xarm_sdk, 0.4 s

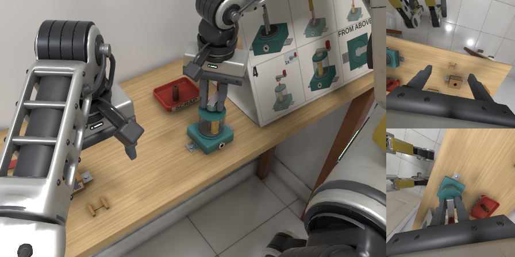R 380 -22 107, 0 0 -100, 92 39 0, 23. L 390 247 161, 0 0 -100, 26 96 0, 86. Base. Camera 70 429 606, 43 -54 -73, -77 -63 1
right.set_servo_cartesian([379.8, -21.9, 106.6, 179.8, -0.2, 113.2])
right.set_gripper_position(175)
left.set_servo_cartesian([390.4, 246.5, 160.5, 179.9, 0.1, 164.7])
left.set_gripper_position(665)
base.move(0.0, 0.0, 0.0)

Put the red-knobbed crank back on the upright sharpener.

right.set_servo_cartesian([380.5, -21.6, 100.8, 180.0, -0.1, 110.7])
right.set_gripper_position(0)
left.set_servo_cartesian([390.6, 246.4, 160.6, 179.9, 0.1, 164.7])
base.move(0.1, -0.1, 0.0)
